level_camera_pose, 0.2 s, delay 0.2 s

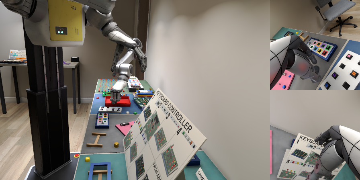R -21 124 730, 6 100 -1, 99 -6 -16, 104, tips 9 -10 133, 25 112 135, 7 113 135, -11 113 131. L -102 407 1066, -3 100 -5, 35 6 93, 0, tips 18 -39 122, 19 -62 124, 7 -46 80, -11 -44 71. Base. Camera 480, 2 28 96, 100 -6 0
R495531432506600499599494484104t500500500i500500500m500500500r500500500 L474602517497600495535506593000t500500500i500500500m500500500r500500500 B500500500

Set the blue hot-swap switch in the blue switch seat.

L479608524501600495499505600000m499500499
